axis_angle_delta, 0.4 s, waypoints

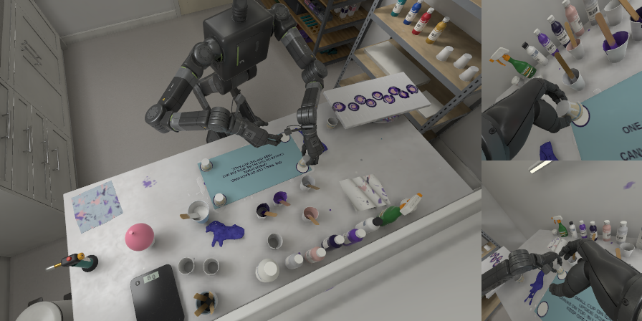R 493 -211 320, 0 82 -57, 100 0 0, 64, tips 15 8 124, 23 86 125, 6 86 125, -10 40 66, -21 39 60. L 613 -67 99, 0 0 -100, -98 20 0, 28, tips 15 -23 125, 24 -67 126, 6 -66 125, -10 -41 58, -21 -41 53. Base. Camera 841 -638 1097, -37 29 -89, 62 79 0

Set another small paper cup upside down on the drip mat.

right gripper: 6.4; thumb: 0.0 0.0 0.0; index: 0.0 0.0 0.0; middle: 0.0 0.0 0.0; ring: 0.0 0.0 0.0; little: 0.1 0.0 -0.1
left position: 0.0 0.0 -1.0; gripper: 1.3; thumb: 0.2 -0.8 -0.2; index: -0.1 0.6 -0.1; middle: 0.0 0.3 -0.1; ring: 0.0 0.0 0.0; little: 0.1 0.1 0.1
base: 0.0 0.0 0.0
